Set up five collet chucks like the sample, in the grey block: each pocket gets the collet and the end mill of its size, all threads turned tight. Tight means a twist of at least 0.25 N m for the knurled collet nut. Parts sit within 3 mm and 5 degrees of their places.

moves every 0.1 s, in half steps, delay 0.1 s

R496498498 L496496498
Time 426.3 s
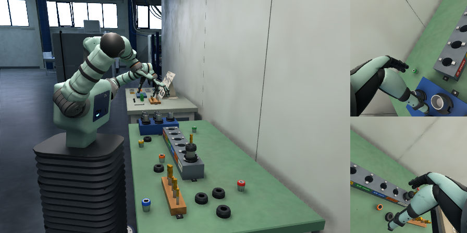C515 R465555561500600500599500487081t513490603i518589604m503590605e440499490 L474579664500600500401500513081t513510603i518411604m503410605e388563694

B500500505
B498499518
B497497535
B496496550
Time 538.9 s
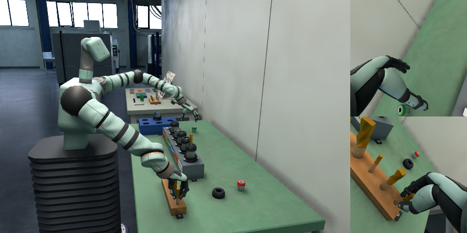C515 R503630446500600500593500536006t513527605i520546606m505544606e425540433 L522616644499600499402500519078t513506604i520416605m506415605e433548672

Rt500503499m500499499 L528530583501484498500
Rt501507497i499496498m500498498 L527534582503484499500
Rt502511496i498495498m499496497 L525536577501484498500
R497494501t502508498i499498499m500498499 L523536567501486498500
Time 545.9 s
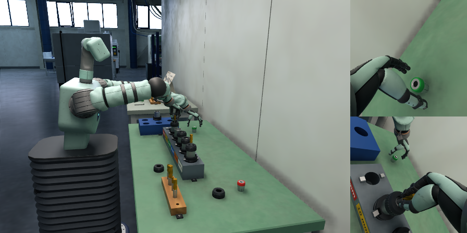C515 R499605611500600500579500561003t513527605i520543606m506543605e477544524 L532634672500600500400500500070t513502605i520420605m506419605e439568667

R501468489t500498500i500502500m500503500 L497508496t500488500i500513500m500512500
R505452471t500498500i500505501m500503500 Lt500488500i500512500m500512500
R517454433499504502500t500495499i500508500m500507500e504468442 Lt500489500i500512500m500512500
R529464396499506502500t500491500i500517498m500512500 Lt500490500i500505500m500507500
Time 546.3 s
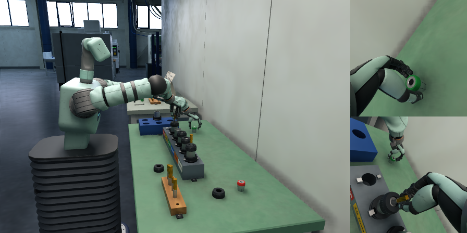C515 R500600609501600500580499561008t513525605i520545606m506546605e477540521 L533638672500600500400500500039t513487605i520437605m506434605e440570665

R537474380500506500500t500487500i500520498m500516500 Lt500501500i500504500m500505500
R539484374500508500500t500484500i500519499m500518500 Lt501495499i500504499m500503499
R539488374499508502500t500483499i500517500m500518500 Lt502479493i499512496m499510496
R538488376499508502500t500482499i500517500m500518500 L495492497t503470490i498514496m499512495
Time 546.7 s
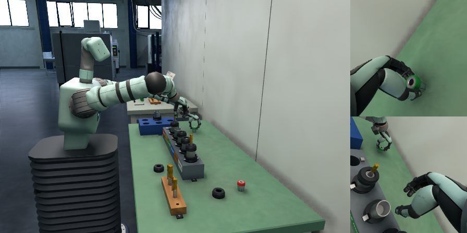C515 R508594584501600501583499556039t513512605i520564605m506562605e478536498 L533637672500600500400500500029t513483605i520442605m506442605e440570665

R538488376499508502500t500483498i500517500m499518500 L495476496t503472490
R538490374497508501500t500488499i500514499m499516500 L493456492502502501500t503472490i498516495m500513495
R538490374498508499500 L487438471502512501500t503474491m500512496
R539488374500506500500e459502424 L481422448500524500500t503473490i498517495m500513495e485448522
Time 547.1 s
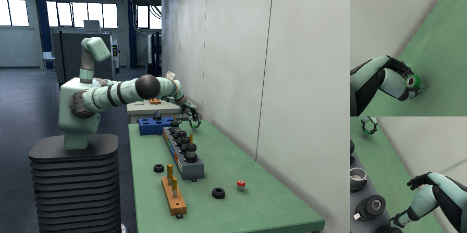C515 R517592557500600500586500552081t513491603i520586605m505585605e472537475 L532634671500600500400500501024t513480604i520443605m505443604e439567667

R537488375499506502500 L471424428498534499500e482450522
R538488376498508499500i500501500 L465434412498542499500t503474491i498515496m500511496
R538488378498508499500 L464444405499546502500t502478493i498513496m500510497
R538490378499508502500 L465452403499548502500t502481495i498511497m500508498
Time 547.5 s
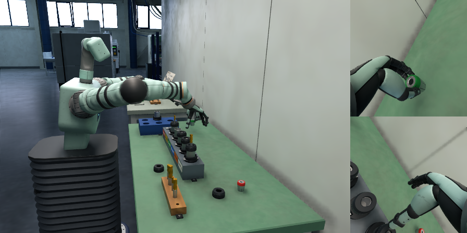C515 R526590530500600500588499547081t513489603i520589604m505590605e462537458 L527619657501600501403501525024t513480604i521443606m505444605e434556673

R540490377500508500500 L464452400499550502500t502485496i498509497m500507498
R539490379498508499500 L463454399499550502500t502487497i498508498m500505498
R537500380498508499500 L463456399497548501500t501489498i498507498m500504498e513490486
R535514383500508500500 L463456399497548501500e519490480
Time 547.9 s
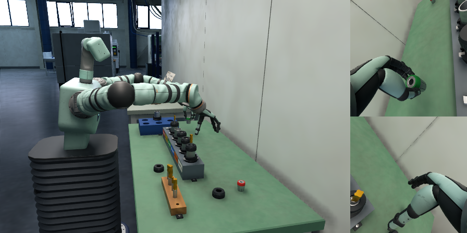C515 R535589502500600500591500542081t513489603i520589604m505590605e454539449 L520609635500600501419499558025t513481604i520443606m505443605e433553673

R531546397498506499500 L464456400497550501500t501484496i499510497m500506498e524494474
R526578415498506499500 L464458400499550502500t502479494i499512497m500508497
R519602438 L463460397499550502500t503478493i498512496m500509497
R513616460 L463464397497550501500t503476493i498514496m500511497
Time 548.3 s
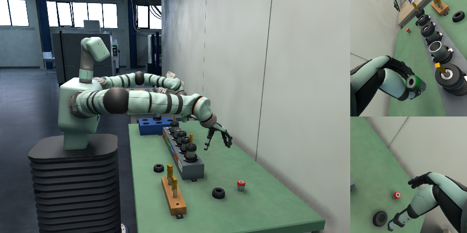C515 R542599479500600500593500537081t513489603i520589604m505590605e452544446 L512601613500600501445499584025t512481605i521443605m505443605e437550669

R505620476499502497500e525550512 L463476402497548501500
R501616489 L464492409500544500500t502477493
R499594497 L475512438500532500500t502479494i497512496m500509496
R496568503 L485528468497518501500t502483496i497510497m500507497
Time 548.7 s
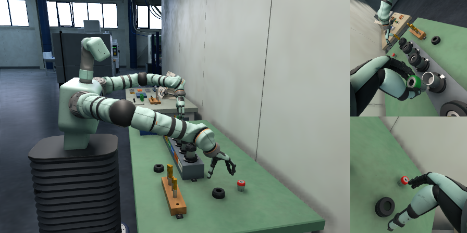C515 R545625472500600500593500536081t513489603i520589604m505590605e456555448 L505596591500600501478499598024t513481605i521444605m505444606e445551659

R496534507 L492518489t501486497i498509498m500506498
L496502500t501487497i498508498m500505498
Lt501488497
R495496502 Li499507498m500504498
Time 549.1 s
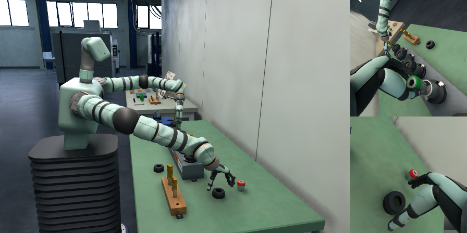C515 R545635472500600500593500536081t513489603i520589604m505590605e458561449 L503601587500600500486500599025t513481605i520444606m505444605e446554657

hold
Lt501483496i499510497m500506498
R498496504 L498498504t502479494i498512496m500509497
R496494507 L497498505t502477493i497513496m500510496
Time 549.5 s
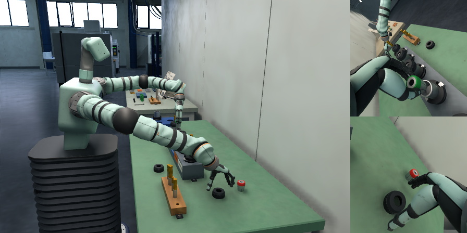C515 R545635472500600500593500536081t513489603i520589604m505590605e458561449 L503601587500600500486500599025t513481605i521444606m505443605e446554657

hold
L496496503m500509497
Lt502478494
Lt502479494i498512496
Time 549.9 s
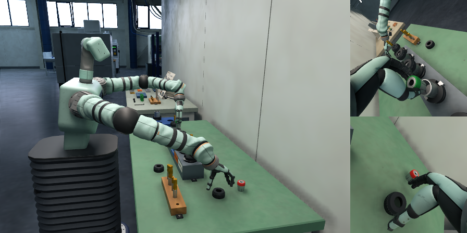C515 R545635473500600500593500536081t513489603i520589604m505590605e458560449 L503601588500600500486500599025t513481604i520444605m505444605e446555657

L497500501t502481495i499511497m500508497
L496510500t502483496i499510497m500507498
L495522502t502484496m500506498
L495528502t502485497i498509498e504514497
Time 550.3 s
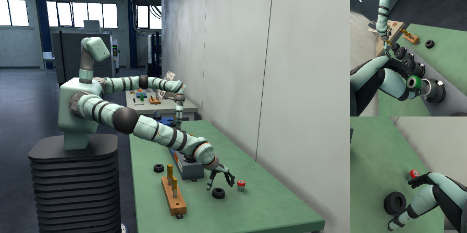C515 R545635473500600500593500536081t513489603i520589604m505590605e458560449 L503602587500600500486500599025t513481605i521444605m505444605e446555657

L497530501t502486497e505514494
L497522501m500505498
L497512501501500498500t501487497i498508497
hold
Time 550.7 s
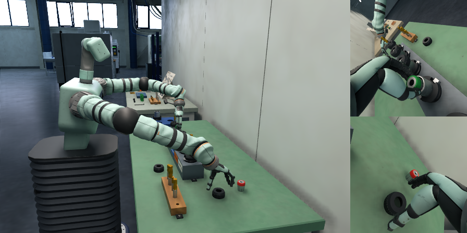C515 R545635473500600500593500536081t513489603i520589604m505590605e458560449 L503609587500600500486500599025t513482605i520444606m505444605e446558657

L496498503t501486497i498509498
Lt501482495i498511497m500507498
Lt501478494i498513496m500509497
R496502503t500504501i500496501m500496500 L497498501t501486497i499508498m500506498
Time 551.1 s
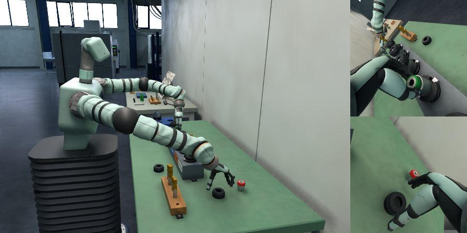C515 R545635473500600500593500536081t513489603i520589604m505590605e458560449 L503610587500600500486500599025t513481605i520443606m505444605e446559657

R496518503t500509501i500491501m500490500 Lt500497500i500502500m500501500
R496528503t500512501i500488501m500487500 L497494501t500501500i500499500m500499500
R497528501t500513500i500488500m500488500 L497492501t500501500i500498500m500498500
R497520501t500512500i500489500m500488500 L496486503t500502500i500498500m500498500
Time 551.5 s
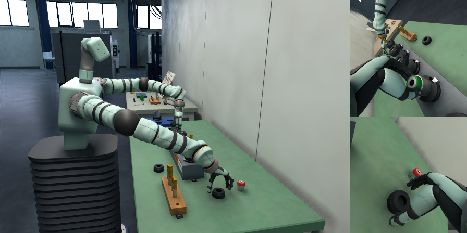C515 R544639473500600500593500536070t513498604i520580606m505581605e458563450 L503610587500600500486500599027t513483605i520443606m505443605e446559657

Rt500512500i500489500m500488500 L496474503t500503500i500497500m500497500
Rt500508500i500498500m500497500 L496460505t500506500i500492500m500493500
R496496503t501520497i499493499m500493498 L491444513500496500500t500510500i500488500m500488500
Rt502533491i499486497m500487496 L489436528500492500500t500514499i500485499m500484500
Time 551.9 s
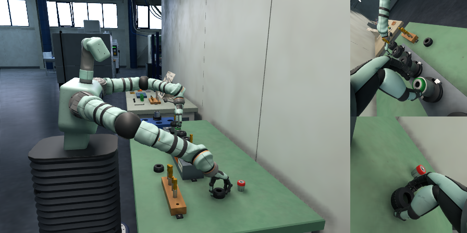C515 R545642473500600500593500536046t513510605i520569606m505568605e459565450 L503605588500600500486500599034t513486605i520439606m505439605e446556658

R496496503499500502500t503538487i499480496m500481494 L482440547499486502500t499516499i500483499m500483500
Rt503535488m500482495 L475450565499482502500t500517499i500485500m500482500
R496494503t504536488i498478496m500479495 L468468578500478500500t500513499i500490500m500486500e448472557
R496488503t504532490i498481497m500483496 L466484583500476500500i500493499e440476558
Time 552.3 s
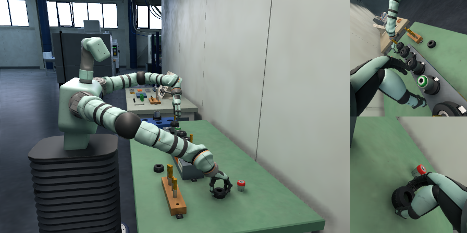C515 R544643473499600500593500536042t512514604i521569605m505568604e459565450 L500593597500600500476500597073t513504604i520418606m505419606e439549666

R497466501t503527493i498485498m499486497 L468494584500476500500
R499438502t502520496i498489499m499490498 L468500584499476502500
R496404507500498500500t501514498i499492500m500493499e491450491 L468504584499476502500
R494380513500496500500t501510498i499494499m500495499e487436491 L468506584502476501500
